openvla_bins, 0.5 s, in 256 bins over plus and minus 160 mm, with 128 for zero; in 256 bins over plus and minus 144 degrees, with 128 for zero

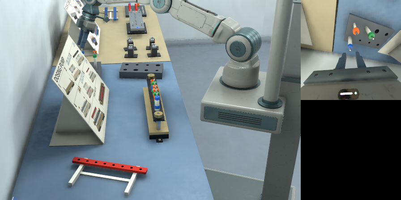R -327 -265 1963, -32 90 31, 46 43 -78, 30. Base. Camera 844, -1 -88 -48

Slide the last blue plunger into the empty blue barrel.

128 135 133 128 128 128 69 128 128 128
